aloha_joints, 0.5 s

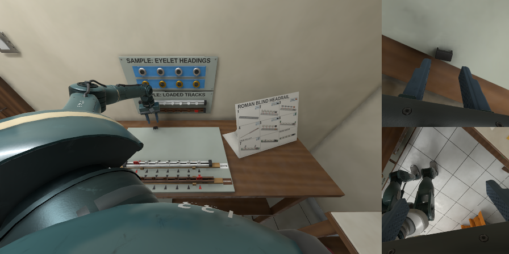R joints 168 73 -124 120 -50 115 -131, 267 -329 489, 0 0 -100, 0 -100 0, 110. L joints 67 72 -90 53 98 -68 33, 413 632 92, 0 0 -100, -80 60 0, 41. Torso joints 480. Base. Head 40 43. Camera 93 53 613, 56 47 -68, 64 -77 0
[1.169, 1.251, -1.574, 0.923, 1.711, -1.188, 0.573, 0.37, 2.936, 1.269, -2.170, 2.092, -0.878, 2.015, -2.279, 1.00, 0.480, 0.000, 0.000, 0.000, 0.697, 0.749]

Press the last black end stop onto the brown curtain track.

[1.099, 1.194, -1.569, 0.847, 1.743, -1.128, 0.551, 0.37, 2.937, 1.270, -2.170, 2.092, -0.878, 2.015, -2.279, 1.00, 0.480, 0.000, 0.000, 0.000, 0.695, 0.748]
